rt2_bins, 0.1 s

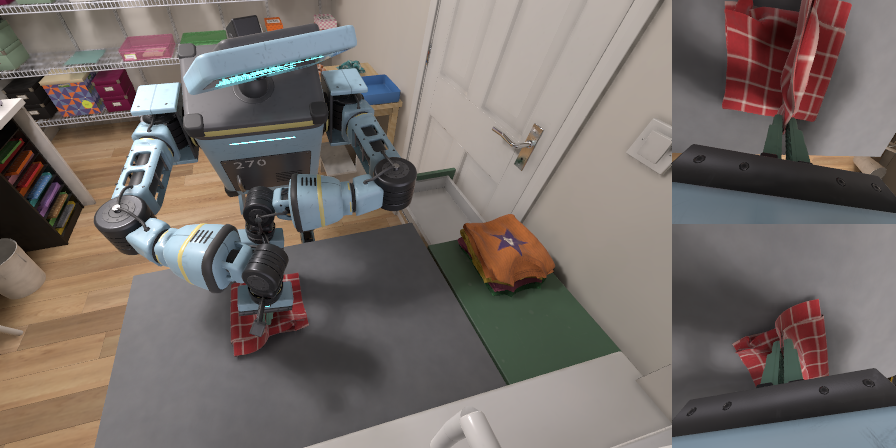R 553 -56 867, -3 -16 -99, 0 -99 16, 3. L 400 -58 867, 6 -17 -98, -1 -99 17, 7. Base. Camera 920 32 1553, -67 15 -73, 22 98 0

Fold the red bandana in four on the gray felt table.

0 128 128 128 128 128 128 255 128 128 128 128 128 128 245 128 128 128
